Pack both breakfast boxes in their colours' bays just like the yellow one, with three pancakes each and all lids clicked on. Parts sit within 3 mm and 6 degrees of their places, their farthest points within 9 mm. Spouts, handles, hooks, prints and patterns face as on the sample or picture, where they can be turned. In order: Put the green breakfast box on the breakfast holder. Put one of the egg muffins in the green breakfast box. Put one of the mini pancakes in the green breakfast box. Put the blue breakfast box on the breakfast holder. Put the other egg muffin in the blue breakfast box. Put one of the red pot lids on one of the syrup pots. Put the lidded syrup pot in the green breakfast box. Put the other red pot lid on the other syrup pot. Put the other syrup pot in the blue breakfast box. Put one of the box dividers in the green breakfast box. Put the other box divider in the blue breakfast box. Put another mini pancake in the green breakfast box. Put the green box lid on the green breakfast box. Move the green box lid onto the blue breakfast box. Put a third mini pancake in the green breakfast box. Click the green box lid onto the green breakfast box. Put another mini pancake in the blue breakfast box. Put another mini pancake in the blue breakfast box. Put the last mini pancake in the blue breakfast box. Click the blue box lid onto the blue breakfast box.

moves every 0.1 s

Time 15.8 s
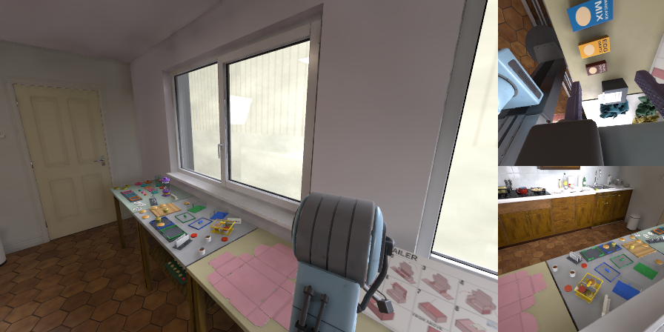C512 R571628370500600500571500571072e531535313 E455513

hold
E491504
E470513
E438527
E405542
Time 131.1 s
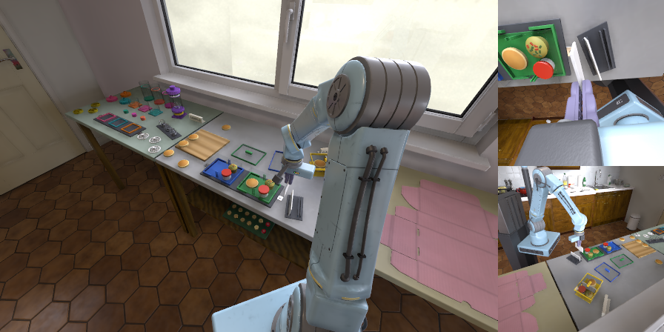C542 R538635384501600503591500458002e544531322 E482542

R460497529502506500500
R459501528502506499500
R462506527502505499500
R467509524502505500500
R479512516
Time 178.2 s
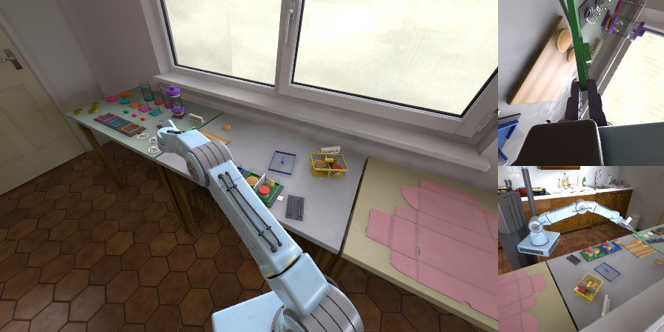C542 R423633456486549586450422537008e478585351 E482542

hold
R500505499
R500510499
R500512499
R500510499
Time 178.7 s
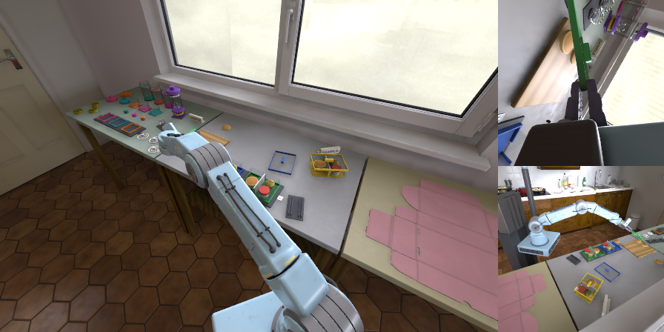C542 R423637455486549586450422537008e478586351 E482542

R502507495
R505503490
R510500487
R516500486
R520500485
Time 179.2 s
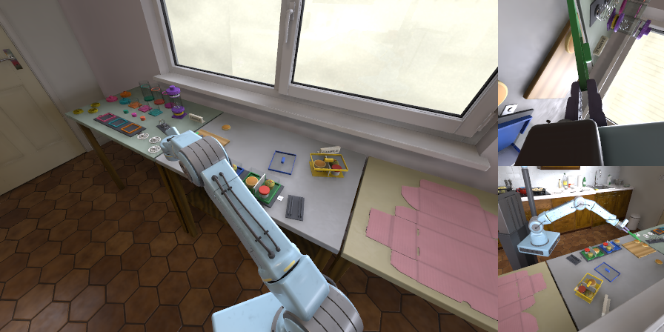C542 R428639449486549586450422536008e476579346 E482542

R521499484
R521500484500501500500
R521501484
R520501484
R522500484
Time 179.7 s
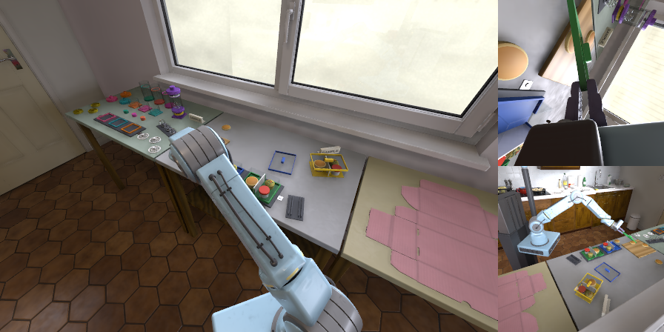C542 R439639441486549586450422537008e477568339 E482542

R522500484500501500500
R521500484
R519500484
R520500484
R519501485
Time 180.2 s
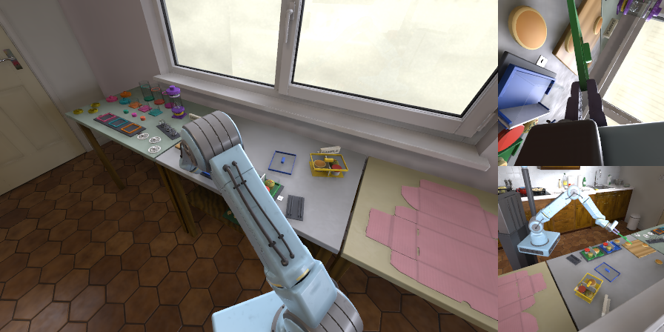C542 R450639432487549586450421537008e485559337 E482542

R518500487
R514500490
R509500493
R505501496
hold
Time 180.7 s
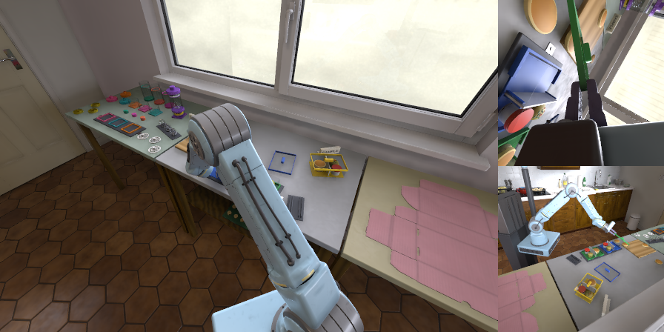C542 R456639427487549586450422537008e489554336 E482542

hold
hold
R499492504500501500500
R496484510
R489483522501501502500
R482488534502502503500
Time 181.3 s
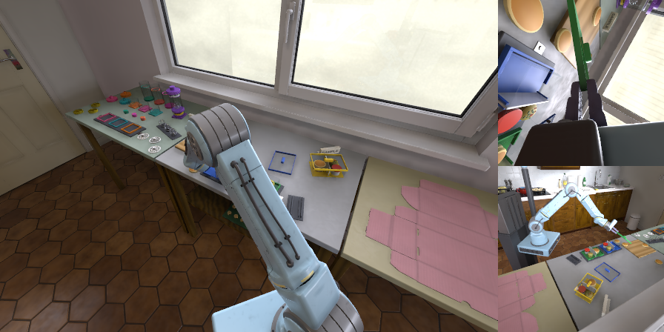C542 R453634433488549587452421537008e488555336 E482542

R478496541502503504500
R475500543503503504500
R476503544503502504500
R476505543503502504500
R479504539503502504500
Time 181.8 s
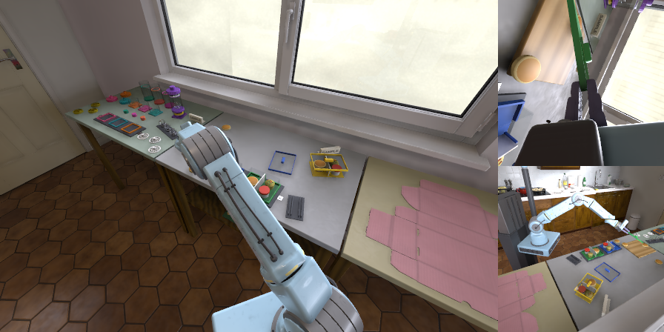C542 R441634455489544589459416536008e480574345 E482542

R480505536502502503500
R484506529501502503500
R490508521501501502500
R494507513
R497504506
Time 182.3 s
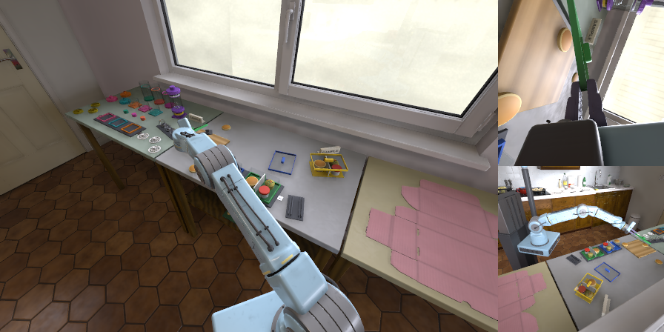C542 R434637469489542590463414535008e481593356 E482542

hold
hold
R500501500
hold
hold
hold
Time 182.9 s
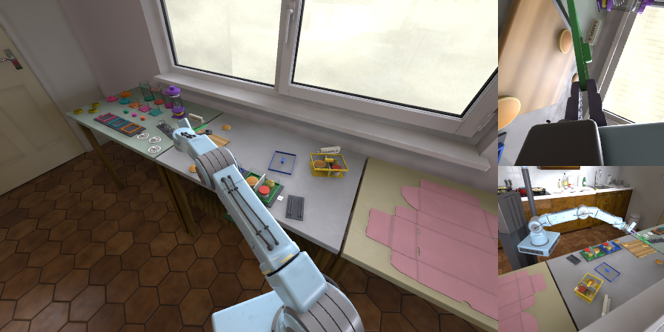C542 R434637469489542590463414535008e481595357 E482542

R500505500
R500510500500500501500
R499512500
R499509499
R501506495501500500500
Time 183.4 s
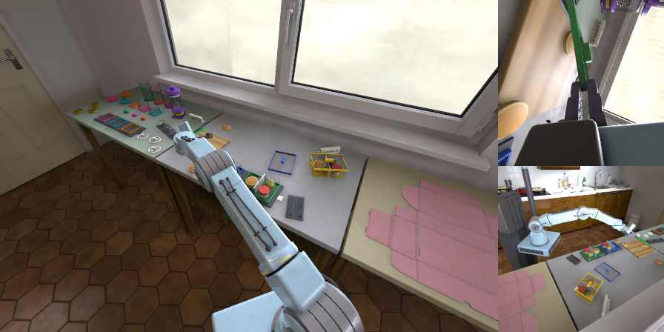C542 R433642469489542590464414535008e480597356 E482542

R504503490
R509499486500501499500
R514499484e496474486
R517499482
R519499481499500499500
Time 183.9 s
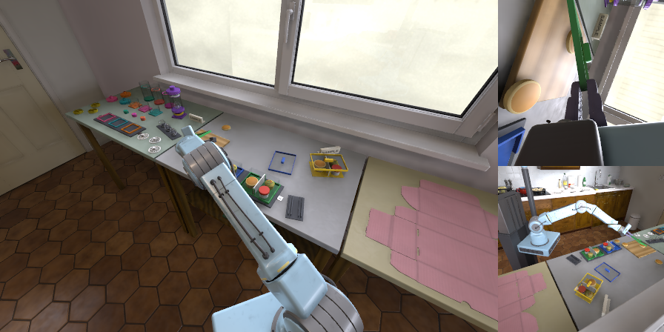C542 R440642461490541590463414535008e476586350 E482542

R518499481498500499500
R518499482498501499500
R518499481499501499500
R517499481
R517499482499501499500
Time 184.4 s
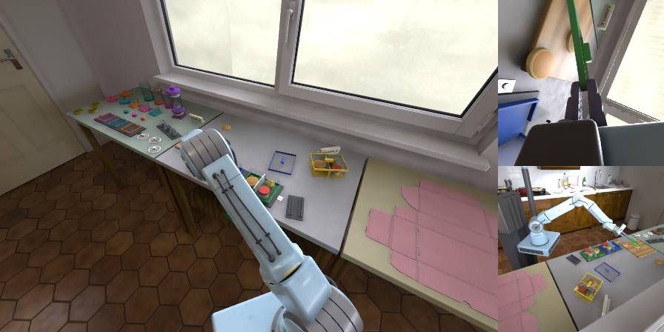C542 R449642450491543590462415537008e479573344 E482542

R517499482
R516498482499500499500
R516499485499500499500
R512500488
R508500491
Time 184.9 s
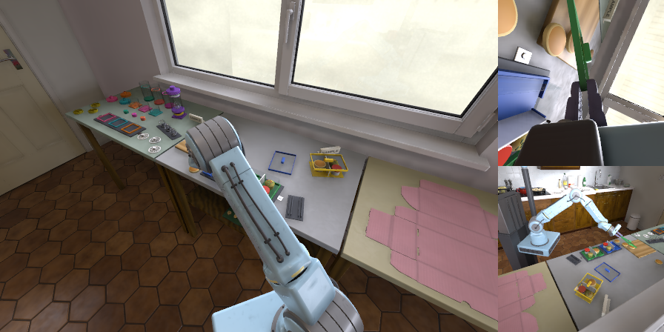C542 R457641442492545589461416538008e484564341 E482542

R504500496500500499500
hold
R500500500
hold
R500498500
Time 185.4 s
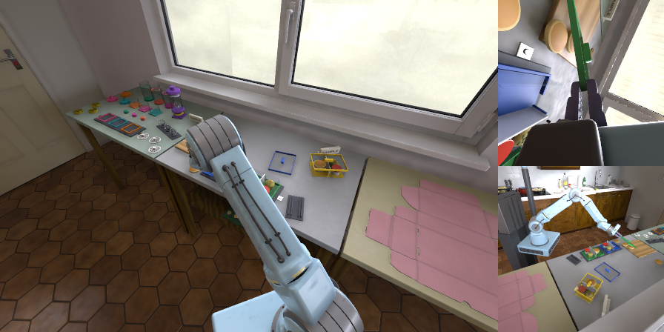C542 R458641441492545589460417538008e485563341 E482542

R500493504
R501487509500500501500
R507486520501500503500
R514489532502500504500
R517496540503500505500
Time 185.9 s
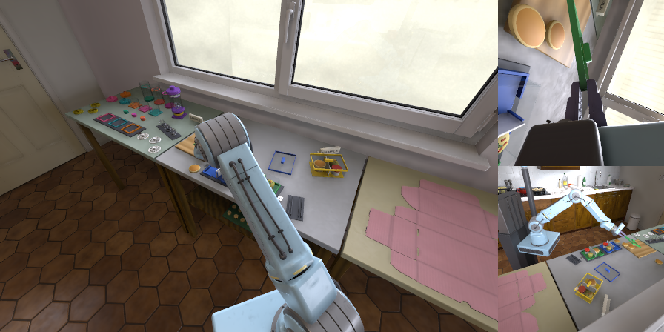C542 R461635452491543590464414537008e489564344 E482542

R518502543504500506500
R519506545504499507500e523526531
R520506545503499507500e524529531
R519506544503499506500
R519506544504500506500
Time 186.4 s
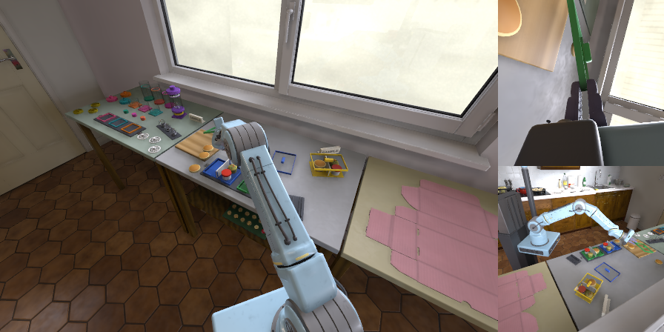C542 R472638476485536592474409532008e501578360 E482542

R518507544504500506500
R517509544504500507500
R515510539503499506500
R513511532503499504500
R509511525503500504500
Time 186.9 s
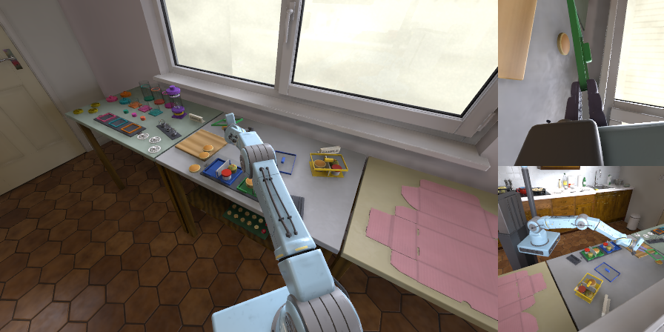C542 R480643496482529594483405526008e510602372 E482542

R505514516
R501512507
R500507503
hold
hold
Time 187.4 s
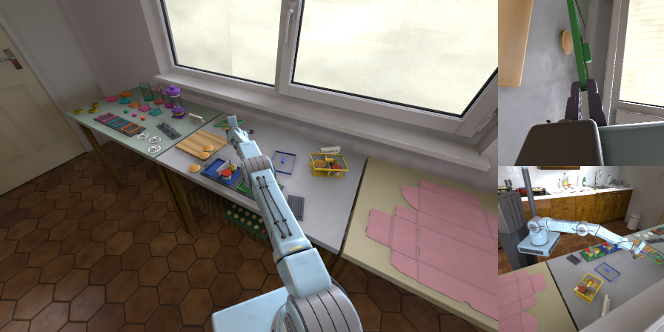C542 R481647499482528594484405525008e510615374 E482542

R500500500
hold
hold
hold
R500505500
R500509500500499501500
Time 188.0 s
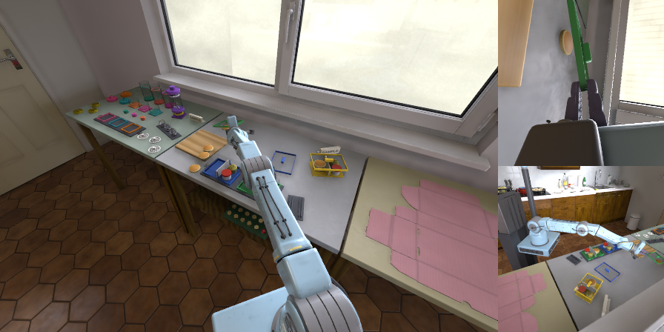C542 R481648499482528594484405525008e510616374 E482542

R500512500
R501511499500500500500
R505510496
R506503491
R508497487499501499500
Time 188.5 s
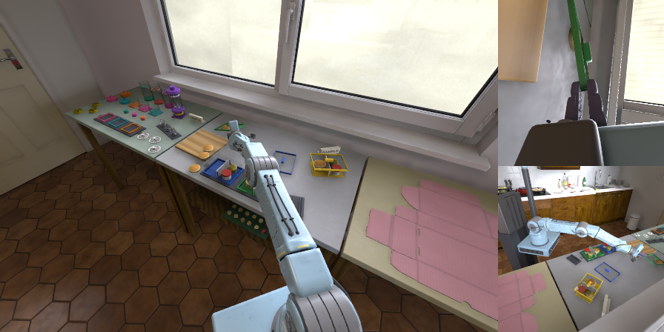C542 R483653498481528594485404525008e514614375 E482542

R510495484498502498500
R516496484498503498500
R518496483498503498500
R517496483497503497500
R518496483497504497500
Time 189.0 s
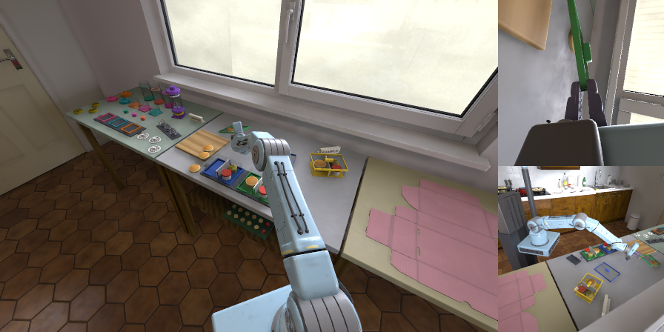C542 R490650489487532594482406529008e520595373 E482542

R518496483497504497500
R518496483497504497500
R517496483497503497500
R515496482498503498500
R514496481498504498500
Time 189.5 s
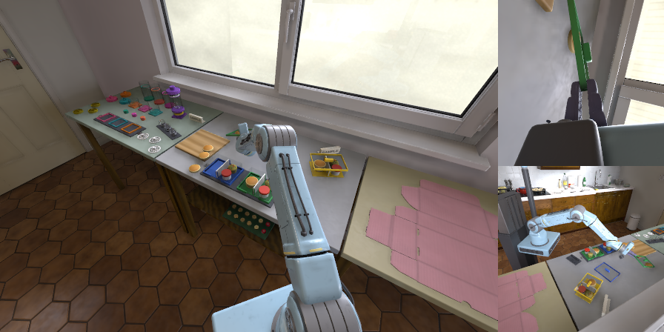C542 R499648479494537593480408535008e522582369 E482542

R513496480497504497500
R511496478497503497500
R510496477497503497500
R509497477498504497500
R506497477498504497500
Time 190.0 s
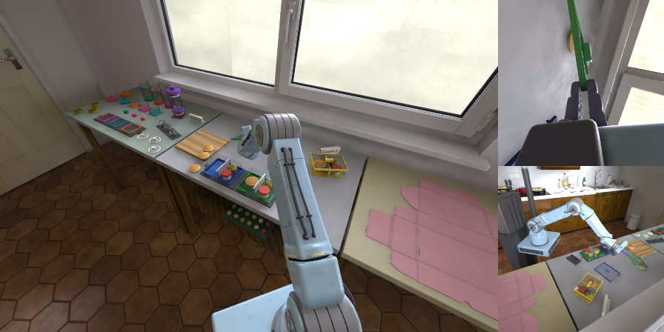C542 R505646467503541591478411540008e521571363 E482542

R505496476497504498500
R503496475497504498500
R502497474497504497500
R500497473497503497500
R499496474498503497500
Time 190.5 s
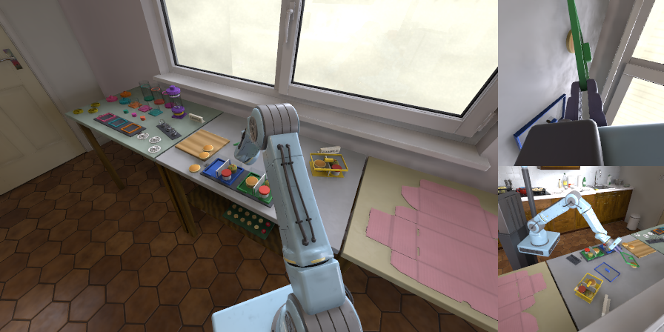C542 R507644453511545589477415546008e517561356 E482542

R497497474498503497500
R497498474497504497500
R497497474497504498500
R496497474497504498500
R496497474498504497500
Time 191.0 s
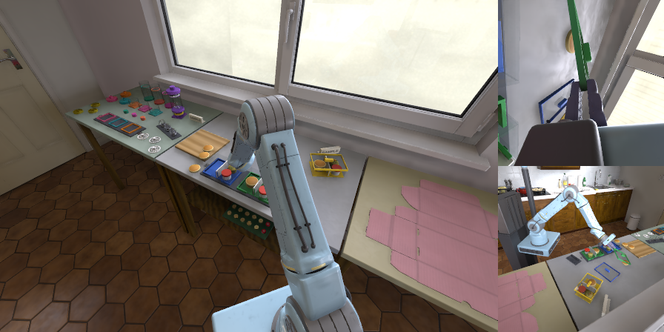C542 R505643439518549585476418552008e511554348 E482542

R496497476498503497500
R497498479498503498500
R499499485498502499500
R499499489499501499500
R500499494
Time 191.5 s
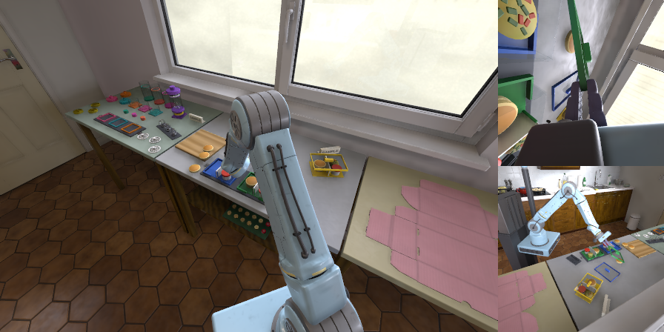C542 R504642429524550583475420555008e508550343 E482542

hold
hold
R501492503
R500483505500501500500
R496476502502504500500
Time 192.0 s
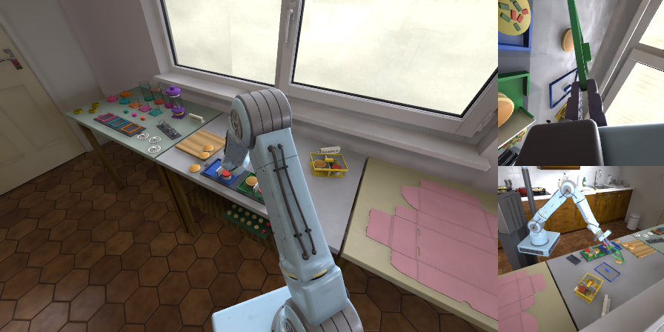C542 R504638429524550583476420556008e508548341 E482542

R489476497505508499500
R482482492508511499500
R477489490510514499500
R476495490511515499500
R475498489510515498500
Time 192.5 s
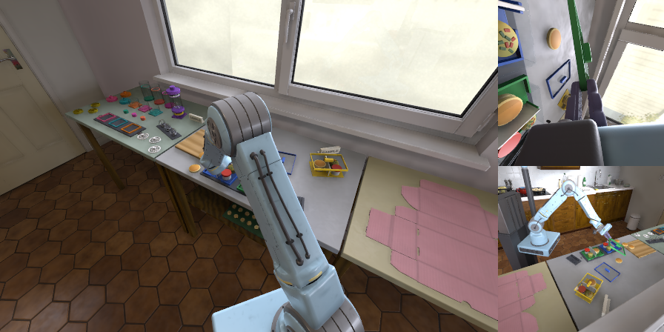C542 R495630426542538582486413547008e497550336 E482542

R474501487510515498500
R472504487511515499500
R472507487511515499500
R472508488510516499500
R473510490510515499500
